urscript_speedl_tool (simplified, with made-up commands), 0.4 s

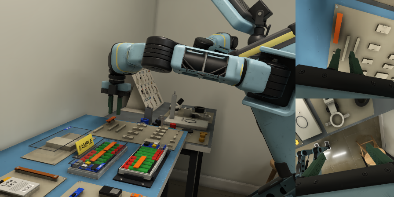R 476 136 1645, 0 100 0, 40 0 92, 110. L -112 273 1114, 0 100 0, 96 0 -27, 24. Base. Camera 341, 2 18 98, 100 -9 0

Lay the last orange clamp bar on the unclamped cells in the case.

right: speedl(in_tool([0.000, 0.000, 0.000, 0.00, 0.00, 0.00]), a=5)
right: rq_move(0)
left: speedl(in_tool([0.109, -0.071, 0.026, -0.02, 0.02, 0.00]), a=5)
left: rq_move(199)
set_base([0.000, 0.000, 0.000])
